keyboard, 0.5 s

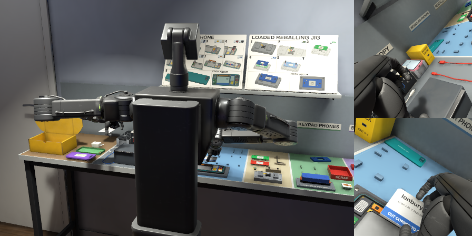R 155 615 1473, -21 97 12, 27 -6 96, 29, tips 14 12 91, 13 70 92, 6 37 53, -8 34 48, -18 34 44. L -305 495 1531, 33 94 6, -71 29 -65, 39, tips 12 -4 96, 12 -74 97, 5 -36 62, -8 -33 55, -18 -33 49. Base. Camera 667, 0 26 96, 100 0 0

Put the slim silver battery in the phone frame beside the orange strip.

R> a20 f15 s20 k2 j1 x15 thumb -1 0 0 middle 0 1 -1 little 0 1 -1
